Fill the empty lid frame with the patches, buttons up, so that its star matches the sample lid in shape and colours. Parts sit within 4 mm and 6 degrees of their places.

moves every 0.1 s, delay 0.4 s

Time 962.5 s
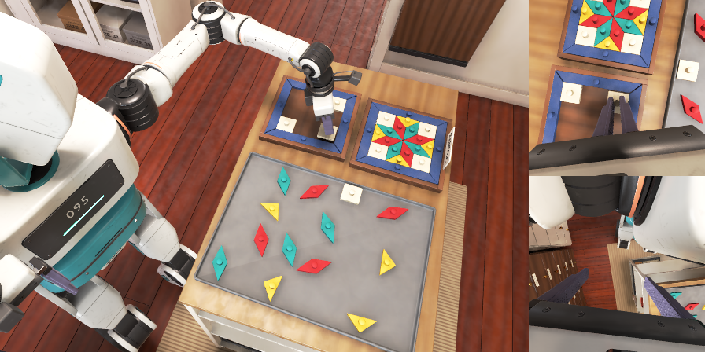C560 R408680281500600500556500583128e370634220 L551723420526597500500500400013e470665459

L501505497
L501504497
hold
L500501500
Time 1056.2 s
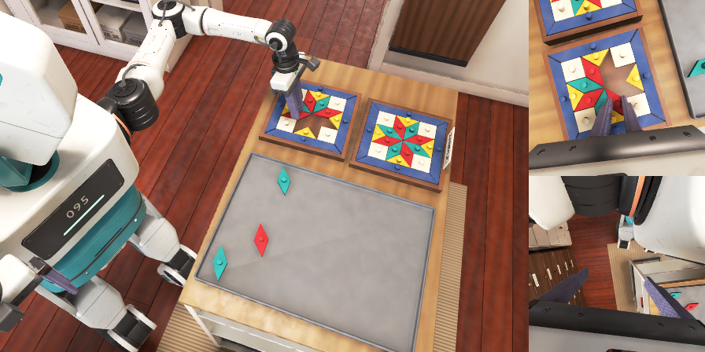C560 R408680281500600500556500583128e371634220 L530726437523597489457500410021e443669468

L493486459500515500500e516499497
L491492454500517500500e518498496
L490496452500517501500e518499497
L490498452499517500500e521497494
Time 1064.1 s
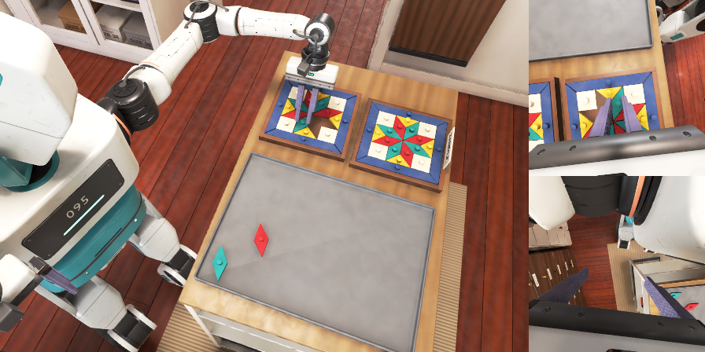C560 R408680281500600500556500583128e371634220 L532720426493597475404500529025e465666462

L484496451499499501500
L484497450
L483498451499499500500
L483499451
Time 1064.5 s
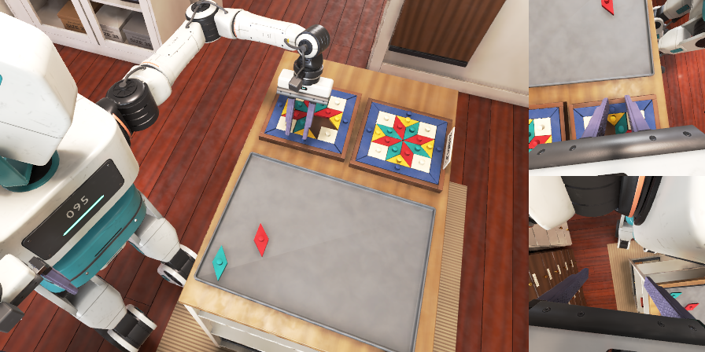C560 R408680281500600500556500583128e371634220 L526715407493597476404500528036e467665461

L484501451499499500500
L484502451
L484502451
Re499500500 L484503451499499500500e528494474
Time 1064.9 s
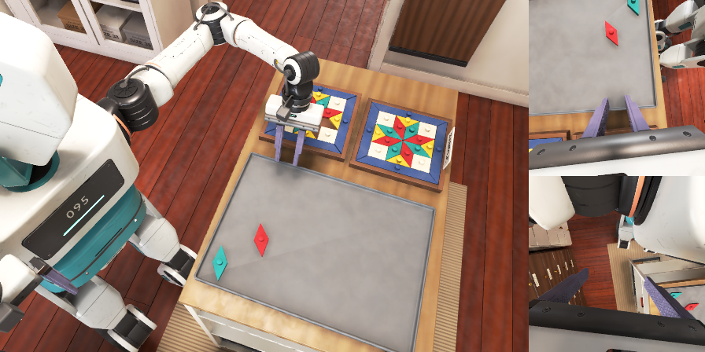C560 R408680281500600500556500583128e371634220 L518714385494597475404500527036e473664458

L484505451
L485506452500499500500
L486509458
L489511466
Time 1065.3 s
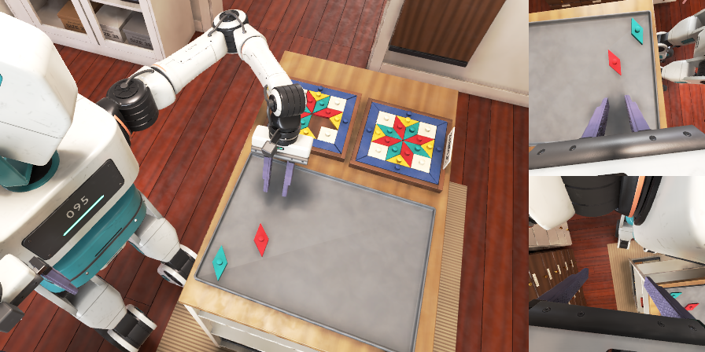C560 R408680281500600500556500583128e371634220 L511715363494597475403500526036e485663449

L492512477
L497512489
L499509497
L500504500499500500500
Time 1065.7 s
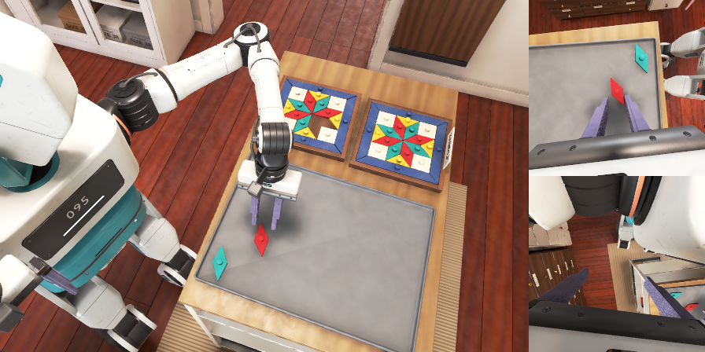C560 R408680281500600500556500583128e371634220 L505718343494597476403500525036e497660435

hold
hold
hold
L500506500
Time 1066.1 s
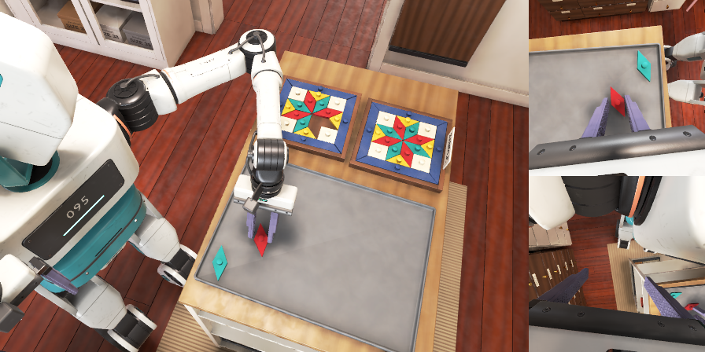C560 R408680281500600500556500583128e371634220 L503723338494597475403500524036e500661430

L500512500
L500514500
L500511500
L500506500
hold
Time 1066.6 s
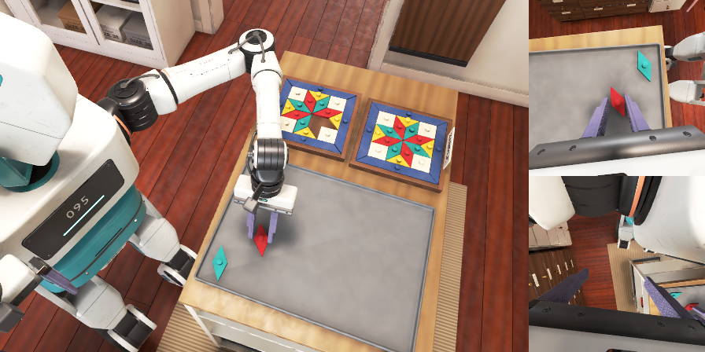C560 R408680281500600500556500583128e371634220 L503724338494597475403500524036e500662430

hold
L500500500500500500472
hold
hold
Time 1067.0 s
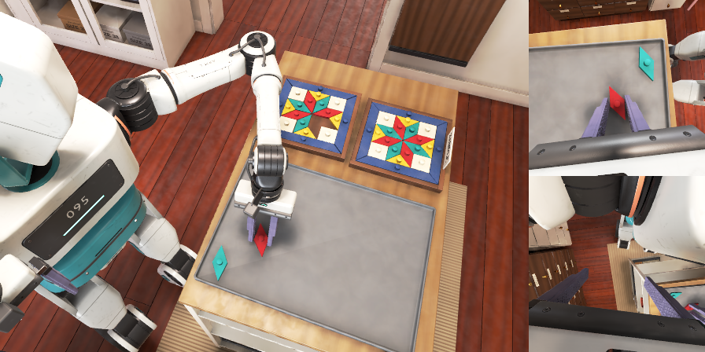C560 R408680281500600500556500583128e371634220 L503729338494597475403500525036e500663430

hold
hold
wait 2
L500500500500500500495
hold
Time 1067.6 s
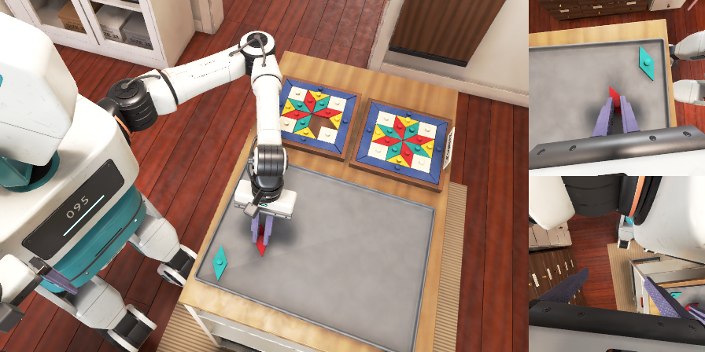C560 R408680281500600500556500583128e371634220 L503729338494597475403500524014e500663430

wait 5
L500491500
L501481502e499492501
L505474510e494489510
L510472522
L515477535
L519485544500499500500
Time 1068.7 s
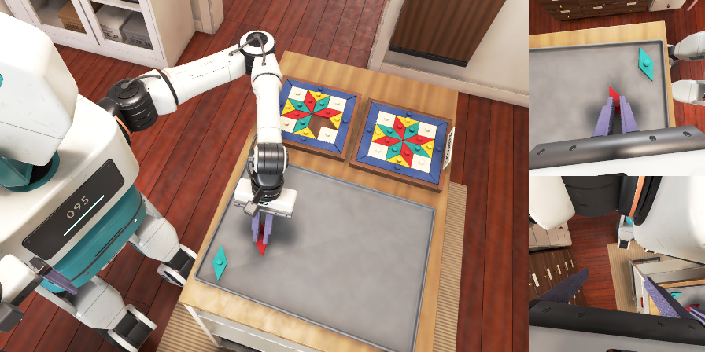C560 R408680281500600500556500583128e371634220 L503726339494597475403500524014e500663430

L521490548
L522493549
L522495549
L522497550501499500500
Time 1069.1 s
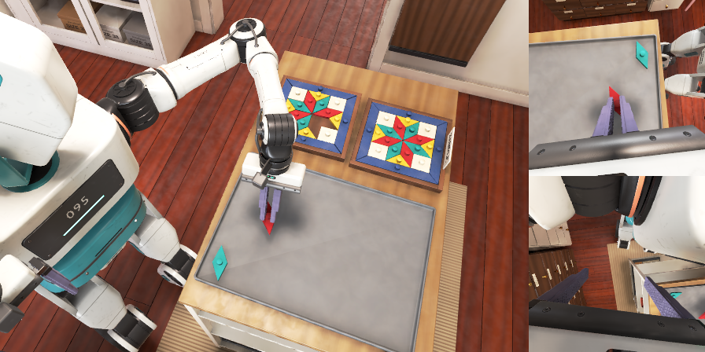C560 R408680281500600500556500583128e371634220 L509715351494596474403500524014e495660438

L522498550
L522499550
L522501550
L522502549501499500500
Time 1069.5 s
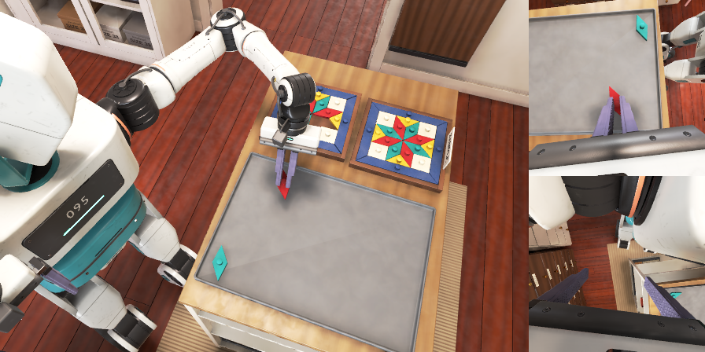C560 R408680281500600500556500583128e371634220 L518712372494596474403500523014e483662451

L522503549
L522504550
L522507549e498502502
L521510546501499500500e501502499
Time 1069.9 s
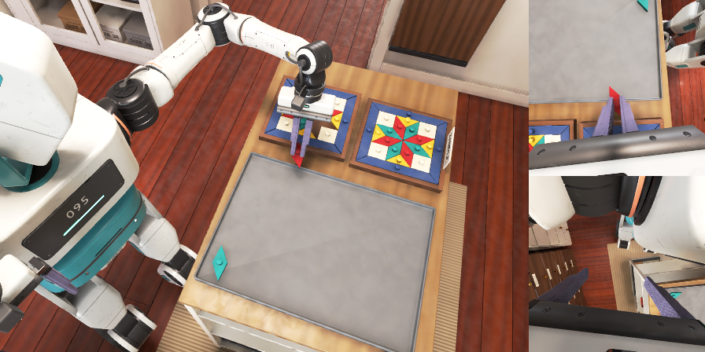C560 R408680281500600500556500583128e371634220 L528712395494596474403500523014e475664457

L516515536e502501499
L511519523e501500500
L506518511e500501500
Re500500499 L502514503e499502501
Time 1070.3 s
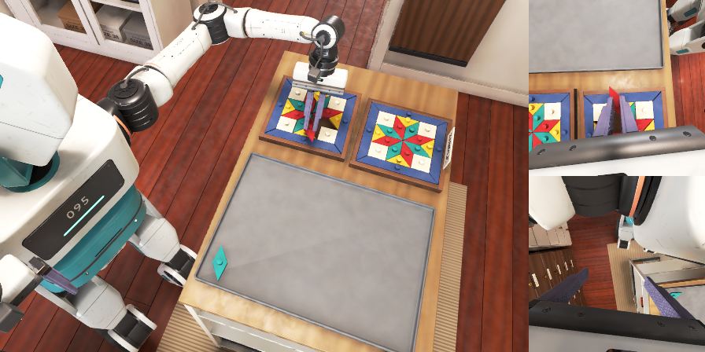C560 R408680281500600500556500583128e371634220 L537714417494596473402500522014e472664459

L501508500
hold
hold
hold
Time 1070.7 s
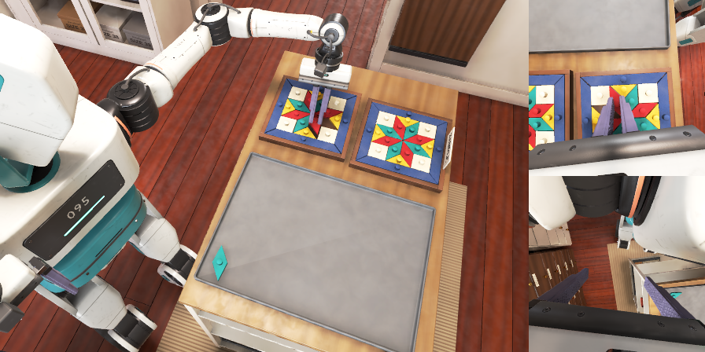C560 R408680281500600500556500583128e371635220 L541722426494596474402499521014e472665458

L500500500
L500502500
L500504500
L500505500
L500505499500500499500
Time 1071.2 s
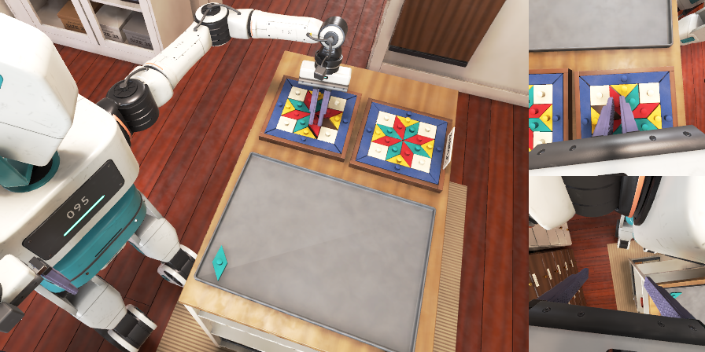C560 R408680281500600500556500583128e371634220 L542723426494597474402500521014e472665458

L499505499
L499505499
L500504500
hold
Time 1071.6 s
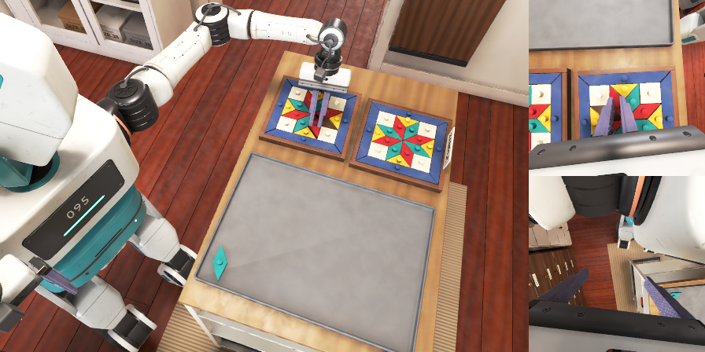C560 R408680281500600500556500583128e371634220 L542725426494597474402500521014e472665458

hold
L500500500500500500510
L500500500500500500508
hold
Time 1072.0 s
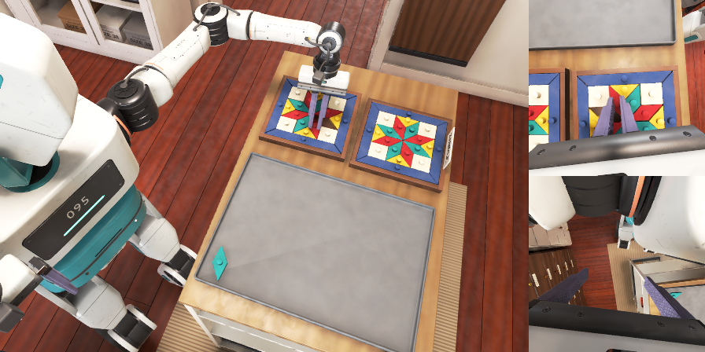C560 R408680281500600500556500583128e371634220 L541726426495597474402500521014e471665459

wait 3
L500499500
L500492500
L499483498500500500514
L493479487500502500500
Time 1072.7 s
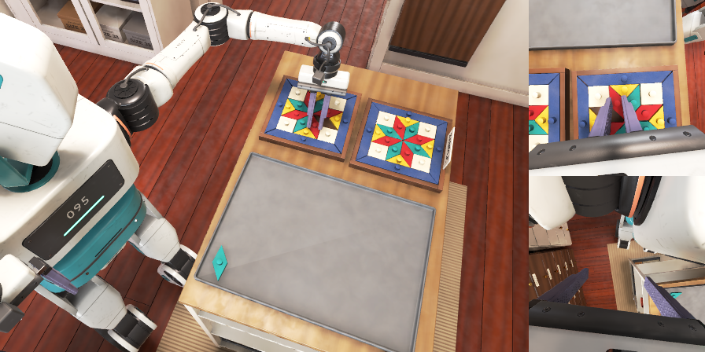C560 R408680281500600500556500583128e371634220 L541726426495597474402500521022e471665459

L485481476499504501500
L478486466499506501500
L474490459498507501500
L472493456498507501500
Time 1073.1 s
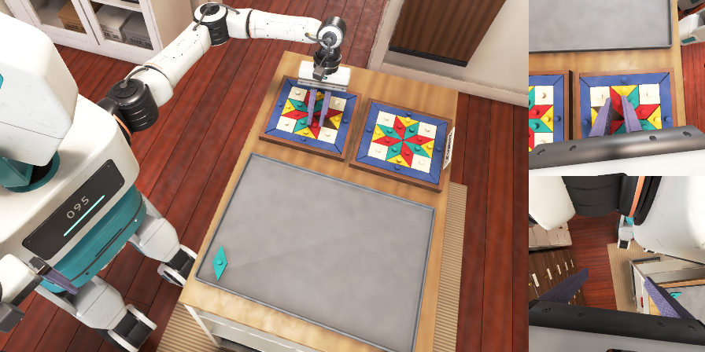C560 R408680281500600500556500583128e371634220 L541721425495597474402501521022e471665459

L472495455498508501500
L472497455498508501500
L472498455498507501500
L472498455497507501500
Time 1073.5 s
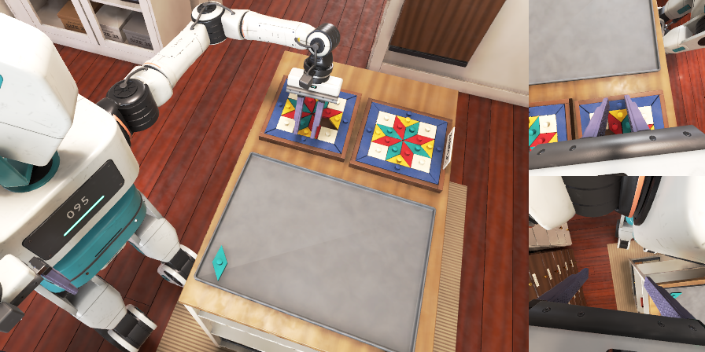C560 R408680281500600500556500583128e371634220 L531716409492596473405500530036e470665459

L472499455497508502500
L472499455498508502500
L472500455498507501500
L472500456498507501500
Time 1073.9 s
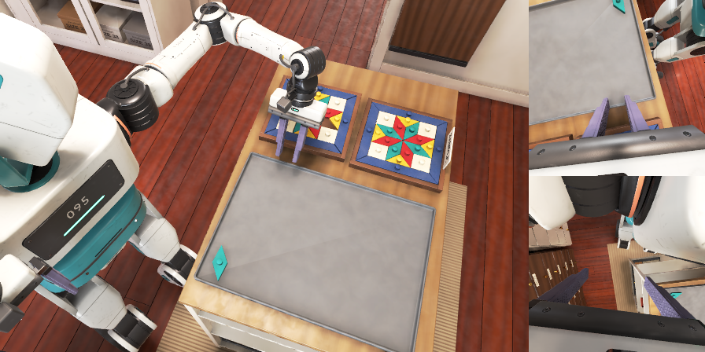C560 R408680281500600500556500583128e371634220 L518714389488596473409501541036e472664458

Re501500500 L472501456498507501500e524494480
L473502455498507501500
L473501455498507501500
L472503456498507502500
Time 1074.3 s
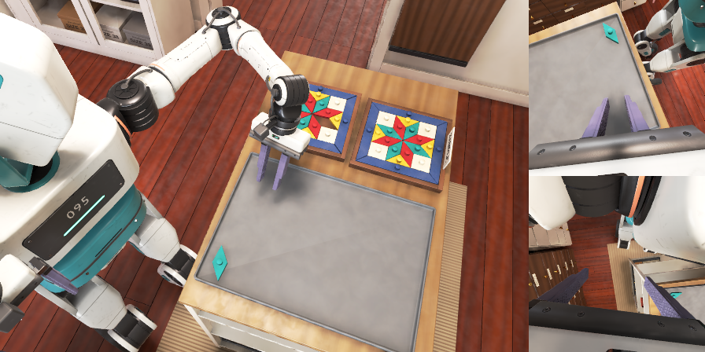C560 R408680281500600500556500583128e371634220 L506714369484595472414500551036e480663453

L473504456498507501500
L473506456498506501500e524493463
L474507458498506501500e522496461
L478508465498505501500e517500464
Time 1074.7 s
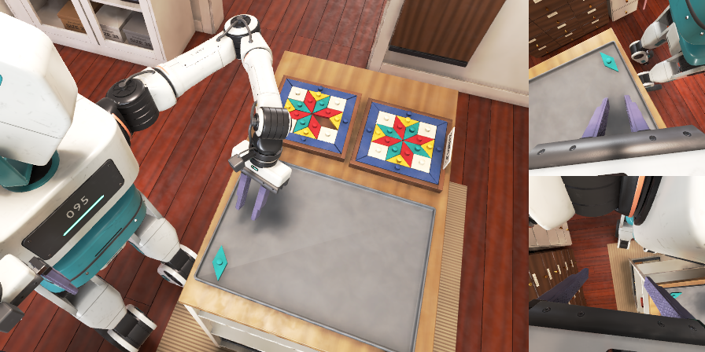C560 R408680281500600500556500583128e371634220 L493715349479594473420500561036e492661442

L483510473e511500472
L491512484499501500500
L497511493
hold
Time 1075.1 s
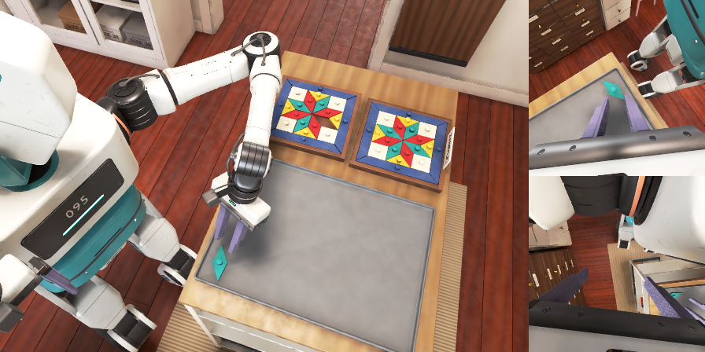C560 R408679281500600500556500583128e371634220 L481717330475593473427500568036e503659425

L500502500
hold
hold
L500506500
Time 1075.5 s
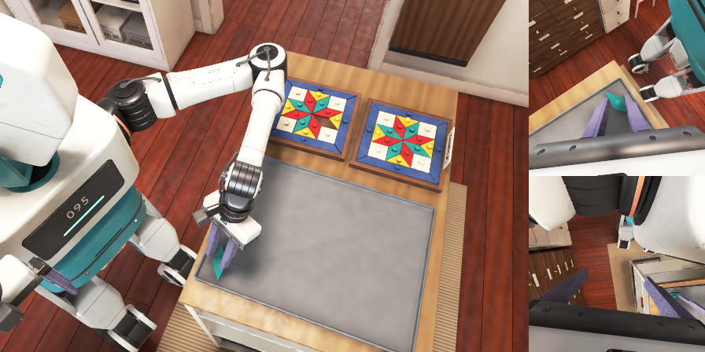C560 R408680281500600500556500583128e371635220 L478722324474593473428500569036e506660416

L500512500
L500513500
L500511500
L500507500
L500502500
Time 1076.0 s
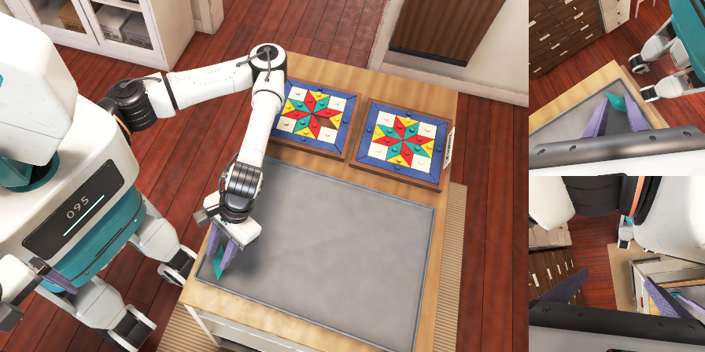C560 R408680281500600500556500583128e371635220 L478723324474593473428500569036e506660416

hold
L500500500500500500472
hold
hold
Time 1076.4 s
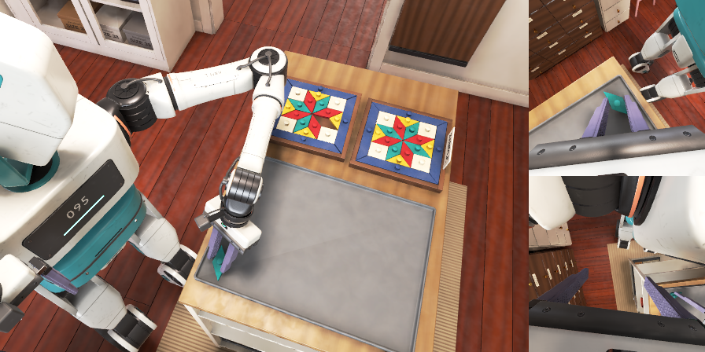C560 R408680281500600500556500583128e371635220 L478728324474593473428500569036e507662416

hold
hold
hold
hold
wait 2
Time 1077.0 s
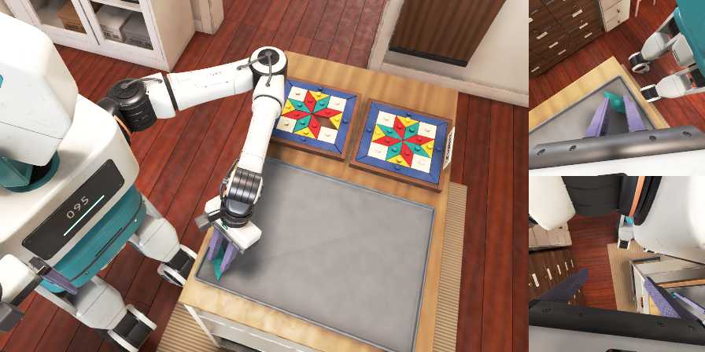C560 R408680281500600500556500583128e371635220 L478728324474593473428500569019e507662416

L500500500500500500504
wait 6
L500491500
L501482501
L506476509500498500500
L513474519500495500500
L521479531500492500500
L526486539500490501500
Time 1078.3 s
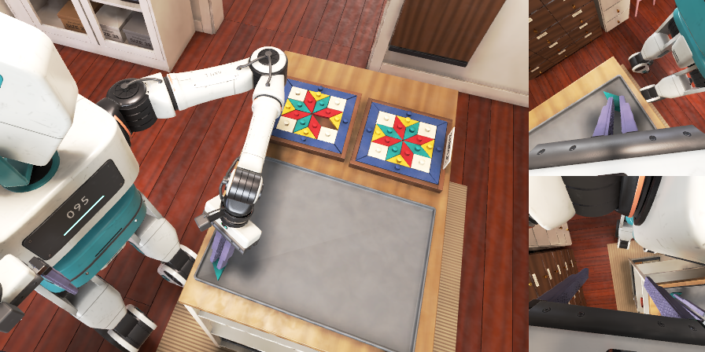C560 R408680281500600500556500583128e371635220 L478727324474593473428500569013e507662416

L528490543501489501500
L529493544501488500500
L530495543501488500500
L530496543501489500500
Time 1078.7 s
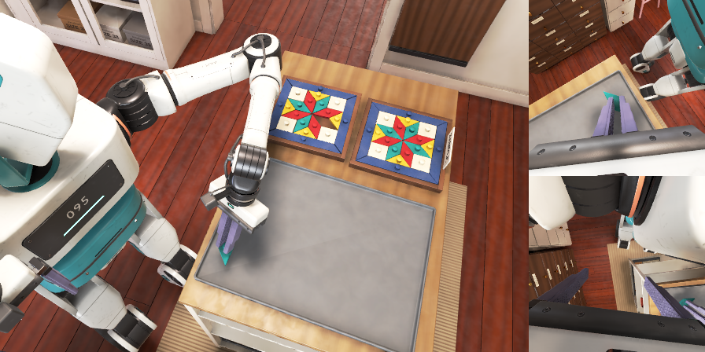C560 R408680281500600500556500583128e371635220 L483716332477593471423501564013e502659427

L530497544501489500500
L530498544501489500500
L530499544501489500500
L530499544501489499500
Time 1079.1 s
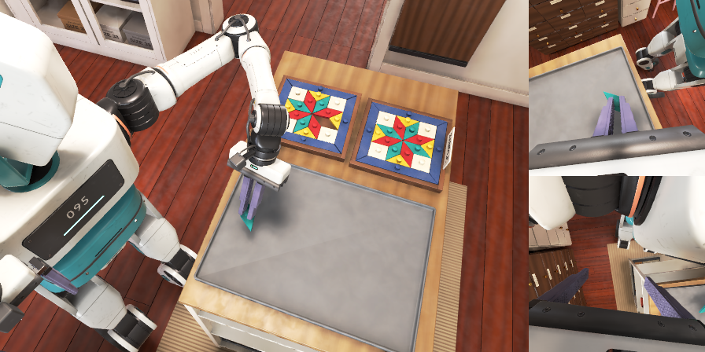C560 R408680281500600500556500583128e371635220 L496713351482592467413500549013e489662445

L530499544501489499500
Re500499500 L530500543501488500500e485506509
L530501543500489500500
L530501543500489499500
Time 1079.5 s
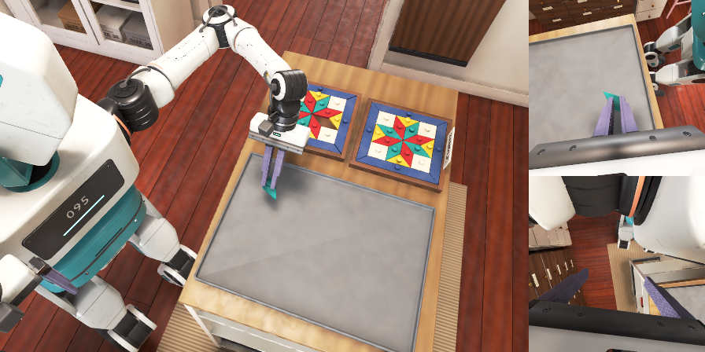C560 R408680281500600500556500583128e371635220 L510711371487592464406500533013e476664456

L530502544501489500500
L530503544501489500500
L530504543501489500500
L530505543501489499500
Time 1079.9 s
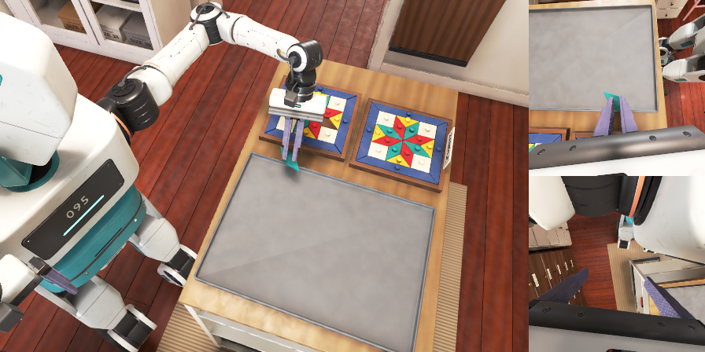C560 R408680281500600500556500583128e371634220 L523711390493592462401500517013e469666460

L530506542501490499500
L528509540501492499500
L522514531501494499500
L515517520
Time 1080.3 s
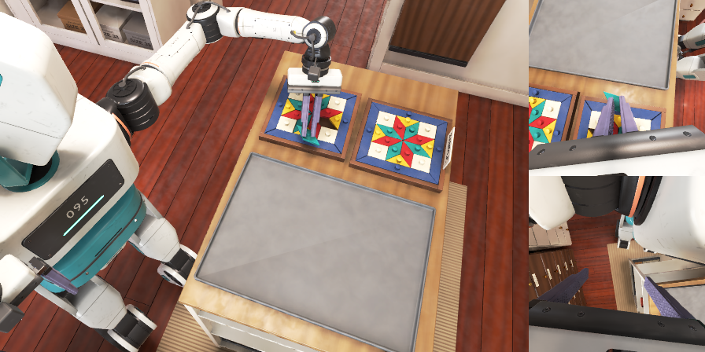C560 R408680281500600500556500583128e371634220 L536712410499592462400499500013e467665461

L508517509
L503514502
L500508500500499500500
hold
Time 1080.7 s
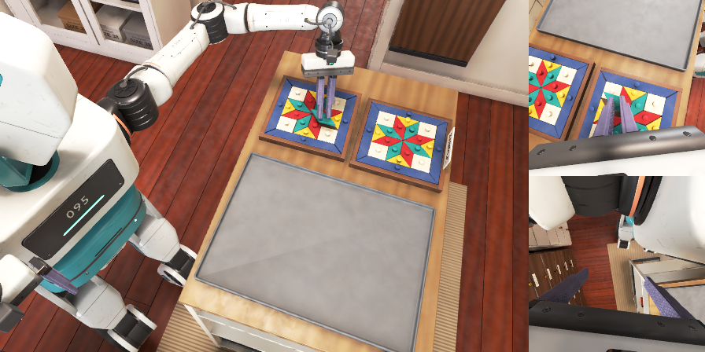C560 R408680281500600500556500583128e371634220 L547717428504592462401500487013e470664460

hold
hold
L500501500
L501502500
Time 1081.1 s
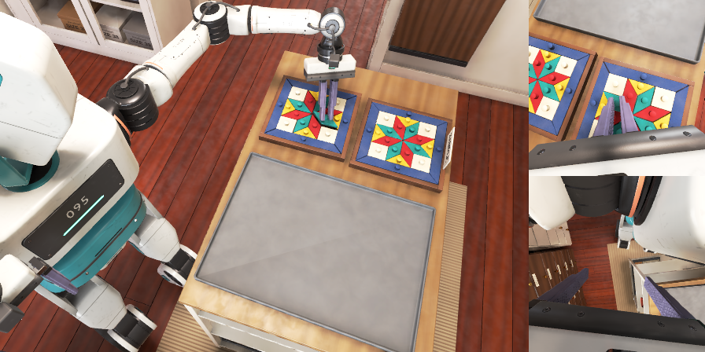C560 R408680281500600500556500583128e371634220 L549723430505593463401500486013e471664459

L501504500
L500505499
L500505499
L500505500
L500504500
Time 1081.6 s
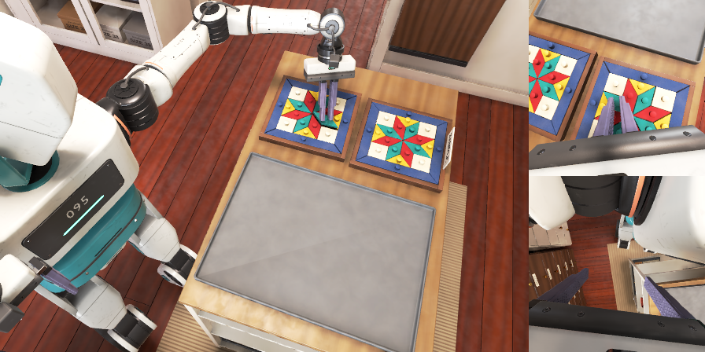C560 R408680281500600500556500583128e371634220 L550723430505593463401500486013e471664459

L501503500
L500502500
L500501500
hold
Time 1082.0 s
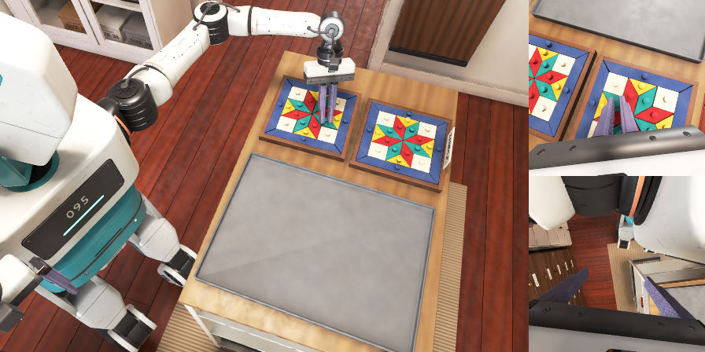C560 R408680281500600500556500583128e371634220 L550725430505593463401500486013e471664459

hold
L500501500500500500510
L500501500500500500509
Le499503499
Re498498501
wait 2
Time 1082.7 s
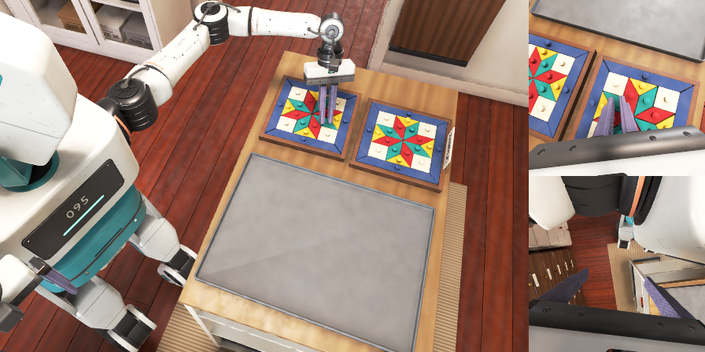C560 R408680281500600500556500583128e371634220 L550726430505593463401500486013e471664459

L500496500
L500488500
L499480502500500500540
L497473506501500500540
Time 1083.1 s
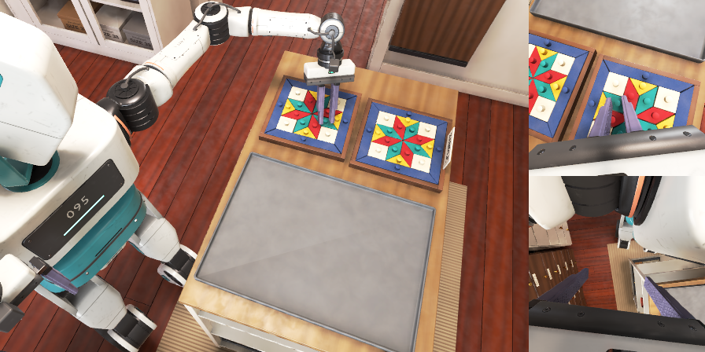C560 R408680281500600500556500583128e370634220 L550726430505593463401500486022e471665459

L494470516502500500540e498502501
L490470526503500500540e496503502
L487472533504500501540e496501502
L486474536504500501540e498499500
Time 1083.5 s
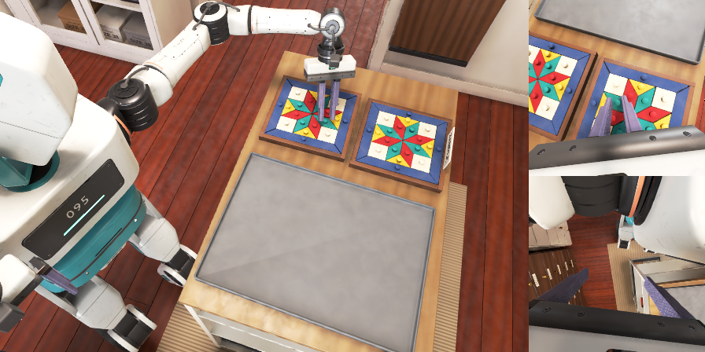C560 R408680281500600500556500583128e370634220 L550721430505593463401500486022e471664459

L486475536504501501540
L485475536504501501540
L488478530504500501540
Re501500500 L492483519503500501526e501489500
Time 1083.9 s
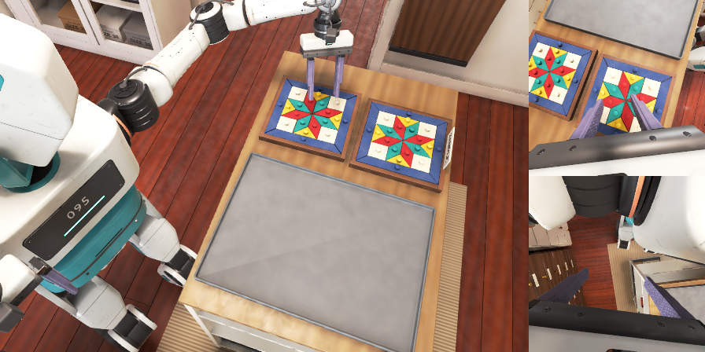C560 R408680281500600500556500583128e370634220 L545708441505594467401501486062e470665460

L495487512e497483500
Re500499500 L496488510502500501500e498483500
L498488508e498484499
L499489504501500500500e499487499
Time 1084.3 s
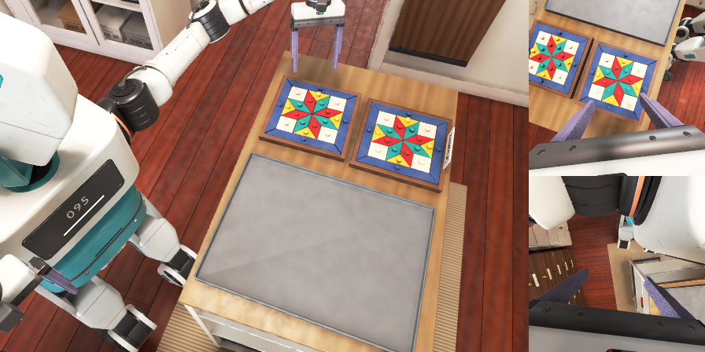C560 R408680281500600500556500583128e370634220 L539697456505596471401501486102e470664460

L500492501e499493499
L500497500
hold
hold
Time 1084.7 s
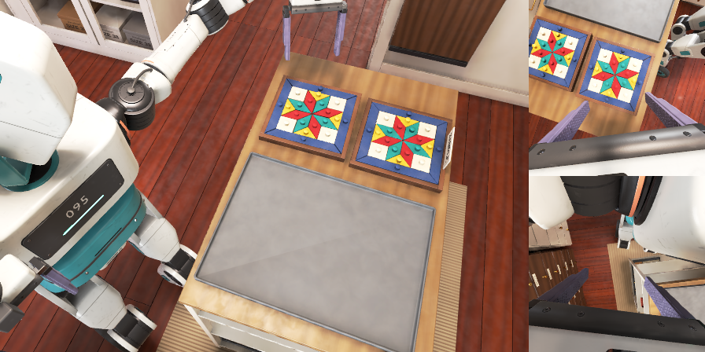C560 R408680281500600500556500583128e370634220 L537691461504596474401500486128e469657460

hold
hold
hold
hold
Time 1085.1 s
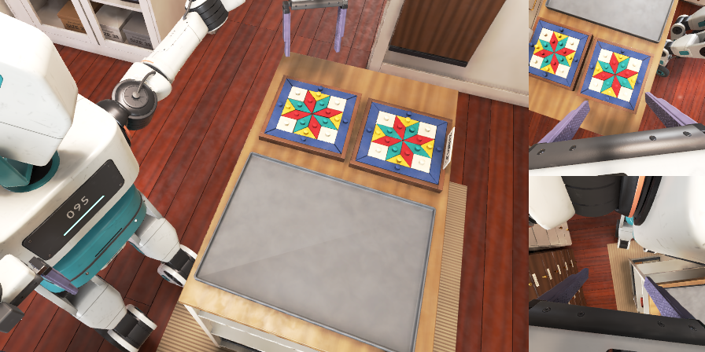C560 R408680281500600500556500583128e370634220 L537689461504597474401500486128e469655460

hold
hold
hold
hold
